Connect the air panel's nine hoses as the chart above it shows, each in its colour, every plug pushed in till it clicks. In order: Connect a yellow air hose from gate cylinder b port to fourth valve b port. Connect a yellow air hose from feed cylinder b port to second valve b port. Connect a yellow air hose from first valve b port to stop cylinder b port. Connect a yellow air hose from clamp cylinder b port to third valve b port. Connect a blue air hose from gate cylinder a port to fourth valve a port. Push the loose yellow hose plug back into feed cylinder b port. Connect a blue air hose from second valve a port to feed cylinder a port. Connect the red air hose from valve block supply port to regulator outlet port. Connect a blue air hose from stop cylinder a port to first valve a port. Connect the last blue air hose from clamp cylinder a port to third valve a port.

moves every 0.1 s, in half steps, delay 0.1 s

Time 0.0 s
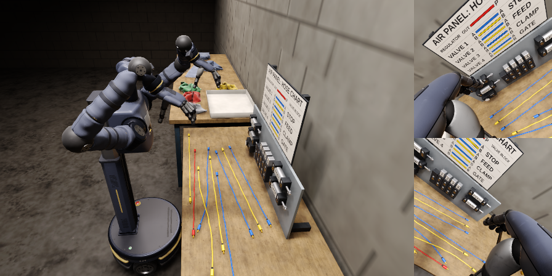C533 R474607446500600500599500511096t515488623i521606624m504606625r487607622l472604602e395611418 L501607534500600500401500489096t515512623i521394624m504394625r487393622l472396602e466600600

hold
Lm500502500
Li498500500m500519499r500511501l500502501
Li496500500m500544485r500542494l502524507
Li495500500m501555462r502564467l506554496
Lm502542456r503552448l507561468
Li498500500m502518468r502524456l504538454
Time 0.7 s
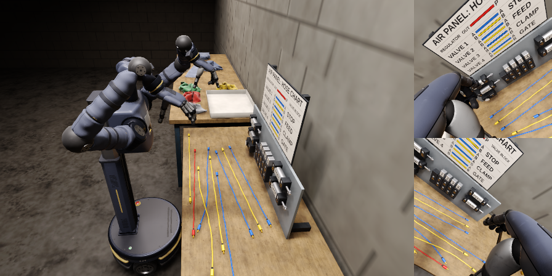C533 R474607446500600500599500511096t515488623i521606624m504606625r487607622l472604602e395611418 L501607534500600500401500489074t515512623i516395624m505452591r489457592l477449598e466600600

Ll502512463
Lm501501494r500500495l500500483
Lm500500496r500499495l501500494
Rm500498500 Lr500499496
Ri498500500m500481499r500489501l500498501
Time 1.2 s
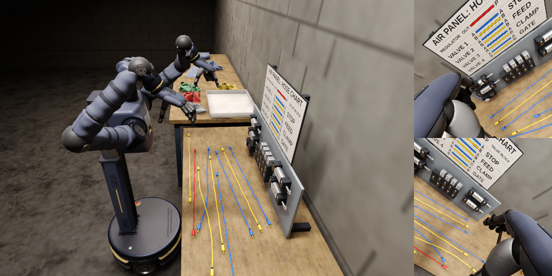C533 R474607446500600500599500511096t515488623i521606624m504606625r487607622l472604602e395611418 L501607534500600500401500489072t515512623i516395624m506456575r490460567l479461560e466600600

Ri496500500m500456485r500458494l502476507
Ri495500500m502444462r502436467l506446496
Rm502458456r503449447l507439468
Ri498500500m502482468r502476456l504462454
Rl502488463
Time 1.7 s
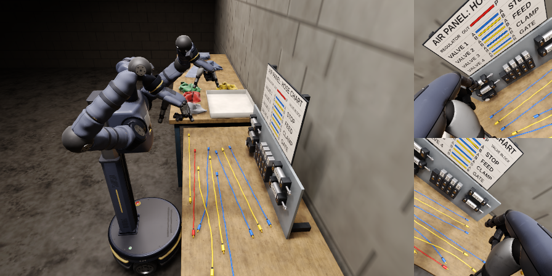C533 R474607446500600500599500511071t515488623i516604624m506544582r490540574l478538577e395611418 L501607534500600500401500489072t515512623i516395624m506456575r490460567l479461559e466600600

Rm500499494l500500483
Rt500501500i500499500m500500496r500501495l501500494 Lt500499500i500501500
R500524500t500509501i500491501 L500524500t500491501i500509501e500500514
R500562500t500513501i500488501 L500560500t500489501i500512501e498500534
R501562502t500514499i499485495 L500562500t500486500i499516496e497500533
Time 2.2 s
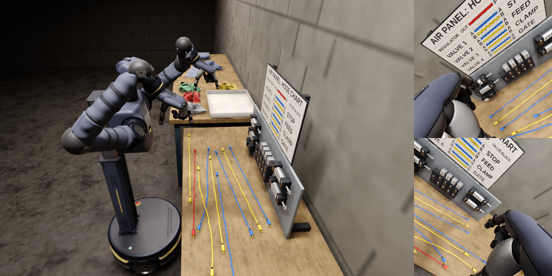C533 R474614446500600500599500511059t515496624i516597625m506544575r490540566l479539559e395616415 L501613534500600500401500489060t515505624i516403625m506456575r490460567l479461559e466600604

R501530502t500512493i500486489 L500532500t500488494i500514489e496500517
Rt500513486i501486483 Lt500487487i501514483
Rt500511485i501489488 Lt500488484i501511487
Rt501512489i501490494 Lt501490488i501510494
Rt502512494i501490498 Lt501487494i501510499
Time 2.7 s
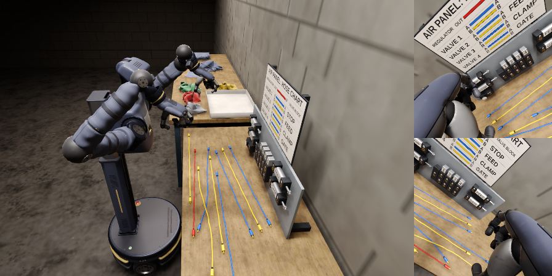C533 R474617446500600500599500511029t516516609i516575608m506544575r490540566l479539559e395619414 L501617535500600500401500489029t516485609i516425608m506456575r490460567l479461559e466600606

Ri500494500 Li501505500
R500496500t501509499i501495500e499496498 L500494500t501489499i501506500e500494500
R498484501t500502500i500498499e499484498 L498484501t500500499i500502499r500500499e501482502
R498470501t500503498i502491496m500500498r500500498l500501499e500472500 L498470501t500497498i501509496m500500497r500500497l500499498e501470502
R498458501t500498500i500497500m500500499r500499500l500501500e500460500 L498460501t500502500i500502500m500501500r500500499l500499500e500462500
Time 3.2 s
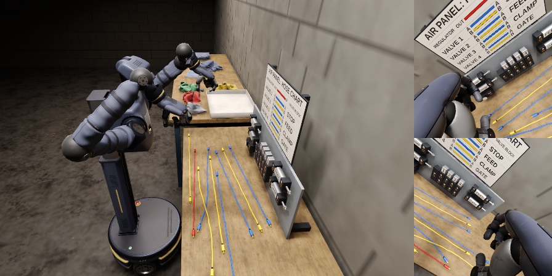C533 R474614446500600500599500511013t517527606i518566607m506544574r490540566l479539559e395615414 L501614534500600500401500489014t517475606i517434607m506456574r490460566l479461559e466597606

R500450500t500502500r500499500l500500501e499452503 L500450500t501498500l500500501e498456497
R500448500t500504500i500497500r501500500l500499500e500450504 L500448500i500500501m500500501r500500501e498454497
R500454500t501513495i502488494m500500497r500500497l500500498e501456502 L500454500t501490497i502509496m500499498r500500499l500500499e499456498
R500458500t502518492i503484491l501500497e500458500 L501458502t501484493i503516492m500500497r500500497l501500497e500458500
R500458500t500497501i499505502m500500502r500500501l500500501e500460500 L501458502t500500501i499497501m500500501r500500501l501500500e500458500
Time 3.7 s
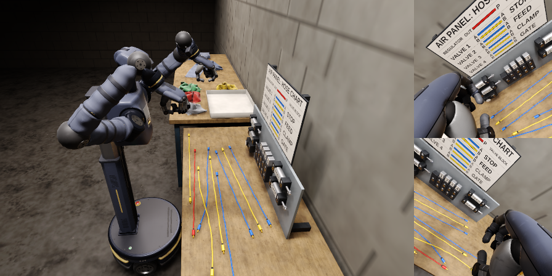C533 R474601446500600500599500511000t518538602i520554602m506544571r490540564l479539558e395603414 L501601534500600500401500489000t518465604i519444604m506456572r490460564l479461558e465585605

R500458500m500500502r500500502l500500502e500458500 L500458500m500500502l500500501e500458500
R500458500m500500502e500458500 L498458501r500500502e500458500
R498458501m500500501e500458500 L498458501l500500501e500458500
R498458501t500499501e500460500 L500458500e500460500
R500460500e502462499 L500460500e500460500
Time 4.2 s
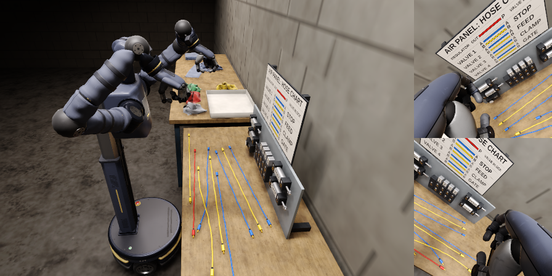C533 R474590446500600500599500511010t517529606i518565608m506543574r490540566l478539559e395591414 L501590534500600500401500489010t518471607i517435608m506456574r490460566l479461560e465574605

R500460500e502460499 L500460500e500460500
R501462502e500460500 L500462500e501460502
R501462502e500460500 L500460500e501460502
R500462500e499462498 L499462503e501460502
R500468500e500468496 L499470503e503464505
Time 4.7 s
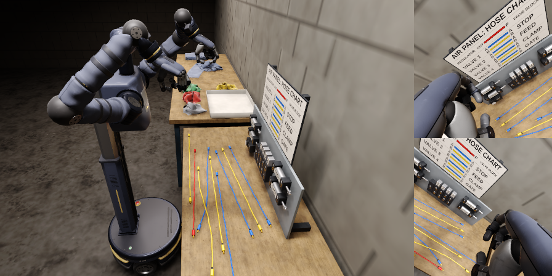C533 R474579446500600500599500511010t518529606i517565608m506543574r490540566l478539559e395581414 L501579534500600500401500489010t518471607i517435608m506456574r490460566l479461560e465563605

R498482501e500480496 L500482500e503476505
hold
hold
L500500500
hold
